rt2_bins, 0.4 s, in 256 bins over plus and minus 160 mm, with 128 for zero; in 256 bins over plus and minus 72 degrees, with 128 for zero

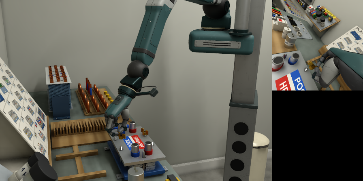R 288 611 102, -2 6 -100, 43 90 5, 0, tips 18 37 106, 19 52 108, 7 45 63. Base. Camera -93 1444 526, 34 -90 -28, -94 -35 0

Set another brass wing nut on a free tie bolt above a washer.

0 128 129 117 128 128 128 255 128 128 128 128 128 128 128 128 128 128 128 128
